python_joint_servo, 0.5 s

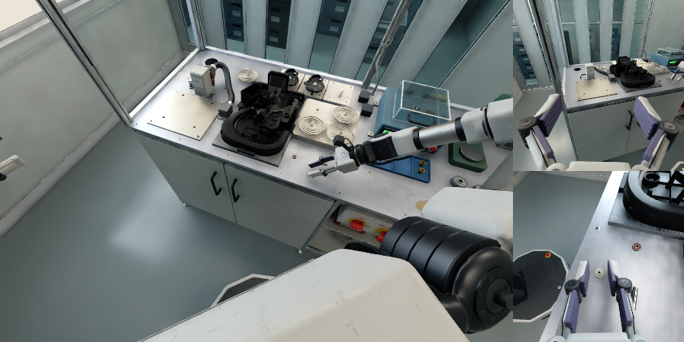R joints 130 75 114 10 -22 48, 415 -364 888, 36 70 -61, 89 -45 0, 26. L joints 130 47 90 64 -68 34, 615 359 1130, 51 -86 -7, -86 -50 -6, 96. Torso joints 718. Camera 117 -28 1516, 49 -21 -85, -39 -92 0
right.servo_j([2.268, 1.308, 1.989, 0.178, -0.380, 0.831])
right.gripper.move(0.026)
left.servo_j([2.273, 0.821, 1.567, 1.125, -1.183, 0.591])
left.gripper.move(0.096)
torso.move(0.718)

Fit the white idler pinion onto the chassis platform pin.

right.servo_j([2.125, 1.173, 1.962, 0.651, -0.433, 0.393])
left.servo_j([2.274, 0.823, 1.568, 1.123, -1.182, 0.590])
